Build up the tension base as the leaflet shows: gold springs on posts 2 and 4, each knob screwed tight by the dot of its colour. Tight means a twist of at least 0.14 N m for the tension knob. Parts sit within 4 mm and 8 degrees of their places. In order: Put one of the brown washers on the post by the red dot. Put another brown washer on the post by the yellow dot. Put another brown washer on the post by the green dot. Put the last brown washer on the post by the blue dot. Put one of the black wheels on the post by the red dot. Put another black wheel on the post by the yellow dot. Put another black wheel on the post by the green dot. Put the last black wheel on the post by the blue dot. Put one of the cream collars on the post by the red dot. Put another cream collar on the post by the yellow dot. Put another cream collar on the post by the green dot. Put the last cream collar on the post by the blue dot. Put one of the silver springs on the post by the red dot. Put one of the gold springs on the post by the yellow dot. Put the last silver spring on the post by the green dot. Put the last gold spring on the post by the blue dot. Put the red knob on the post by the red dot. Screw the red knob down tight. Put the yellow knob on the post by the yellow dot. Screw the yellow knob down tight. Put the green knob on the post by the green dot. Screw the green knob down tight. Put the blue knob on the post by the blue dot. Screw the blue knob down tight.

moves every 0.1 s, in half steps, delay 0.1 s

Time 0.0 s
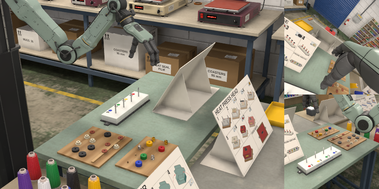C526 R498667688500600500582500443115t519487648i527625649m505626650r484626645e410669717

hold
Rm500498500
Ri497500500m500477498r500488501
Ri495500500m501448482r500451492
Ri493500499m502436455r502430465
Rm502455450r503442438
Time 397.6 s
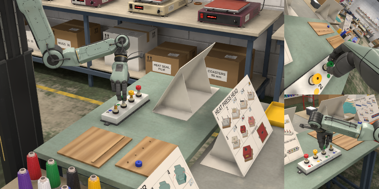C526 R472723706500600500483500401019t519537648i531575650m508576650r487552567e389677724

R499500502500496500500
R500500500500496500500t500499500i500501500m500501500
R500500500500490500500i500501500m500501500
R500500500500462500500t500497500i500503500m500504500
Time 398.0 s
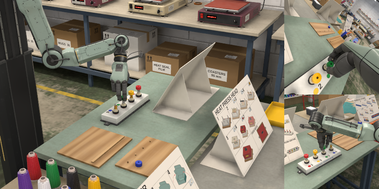C526 R472723706500600500486500401022t519536649i532577650m508577650r487552567e388677724

R497500501500432500500t500496500i500504500m500505500
R496500500500420500500t500497500
R496500498500418500500m500501500r500498503
R499500497499422497500t500499500i499500500r500497507
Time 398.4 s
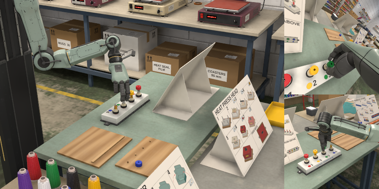C526 R472723707499600500528501404030t519532649i532581650m508582650r487552567e376679721

R498500499499428497500r500497508
R498500499501434498500r500499507
R498498499501440498500r500499505
R498500499501444498500
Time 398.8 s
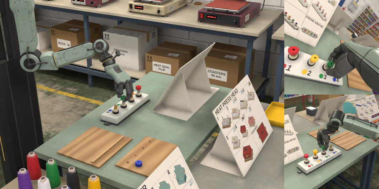C526 R472723706499600500575501434031t519532649i531581650m508582650r487549576e362679720

R499500497501446498500r500500502
R499500497501446498500
R501498498501446498500
R501500498501448498500
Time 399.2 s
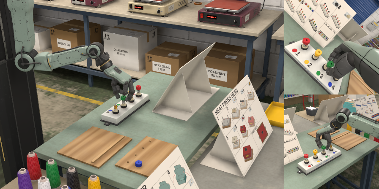C526 R472723706499600500596501471031t519531649i531581650m508582650r487548579e358679721

R501500498501448498500
R499500497500446500500
R499500497500444500500
R501500498500440500500
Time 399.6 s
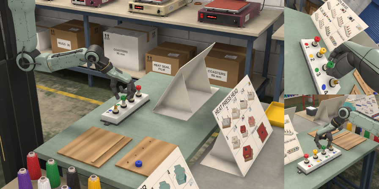C526 R472723706500600500599500512031t519531649i531581650m508582650r487549579e361679721

R501500498499438502500
R501500498501432503500
R501500498501426503500
R502500496502420501500
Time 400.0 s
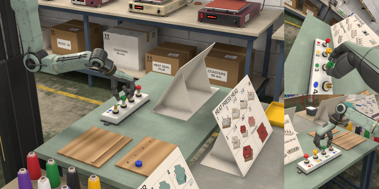C526 R472723706500600500582500557031t519531649i531581650m508582650r487549579e372679718

R502502496501416503500
R503500499499414502500
R502500501499414502500
R502498501501428503500
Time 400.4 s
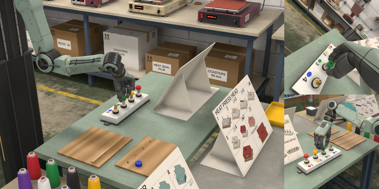C526 R472723705501600500533500595031t519531649i531581650m508582650r487549579e389676710

R500498500500462504500
hold
R497500501499500502500
hold
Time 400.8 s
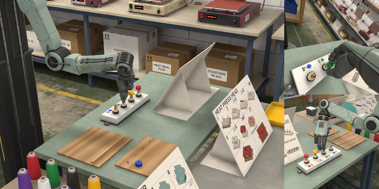C526 R472723705500600500500500600031t519531649i531581650m508582650r487549579e398673707

Rt500503500i500496499m500496499
R500502500500502500500t500505500i500493499m500494499
R500502500500504500500i500494500m500494500
R500500500t500504500i500501500m500495500
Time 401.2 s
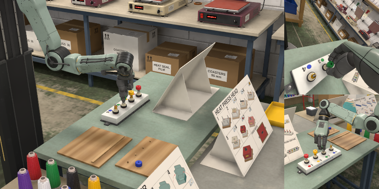C526 R472723705500600500500500600025t519534649i531578650m508578650r487549579e398673707

R500500500500502500500t500504500m500501500
R501500498500504500500t501503499i500497499m500499499
R499500497500504500500t501507498i499494499m500496498r500500497
R500500500500504500500t501506498r500500496
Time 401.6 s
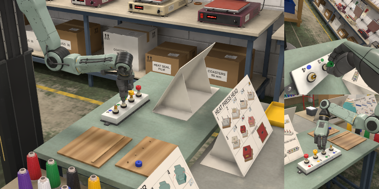C526 R472723705500600500503500600022t519537649i531578650m508577650r487549579e398673707

R499500502500516500500t501506498i499494499m500495498
R498500499500548500500t501507498m500495498r500500497
R498500499500574500500t501508498r500500497
R498500499500584500500t501509498r500500497
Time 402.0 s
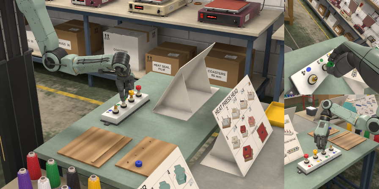C526 R472723705499600500521500598020t519537648i531576650m508576649r487549575e393675708

R497500501498584499500t501510497i499494498m500495498r500501497
R497500501499582497500r500501497
R497500501499580497500t502510497r500501497
R497498501498574499500r500501497
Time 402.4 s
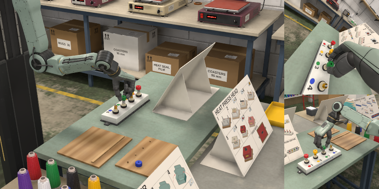C526 R472723706499600500575501566019t518537648i531575650m508576649r487550571e375679716

R497498501498568499500
R497500501499562497500
R497498501499558497500r500501499
R499498502498556499500
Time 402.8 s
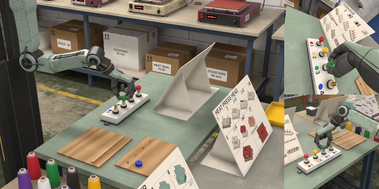C526 R472723706499600500598501519019t519538648i531576650m508576649r487550568e363679721

R499498502500554500500
R499498502500554500500
R500498500498554499500
R499498502498554499500
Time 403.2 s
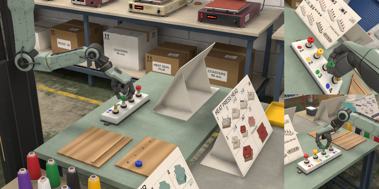C526 R472723706500600501597501477019t519538648i531576650m508576649r487551568e358679721

R499498502500554500500
R501498503500556500500
R501498503499558502500
R499500502499564502500
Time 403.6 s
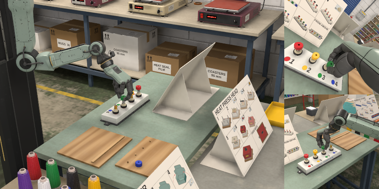C526 R472723706501600501579500439019t519538648i531576650m508576649r487551568e360679720

R502500501499570502500
R502498501501576503500
R502498501502580501500t503510497i499493498
R502500501501584503500
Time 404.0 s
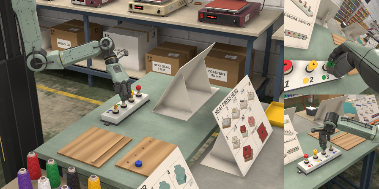C526 R472723706501600500537500407019t519538648i531576650m508576649r487551568e372679721

R502498501501582503500
R502498501499552502500
R502498501501518503500
hold
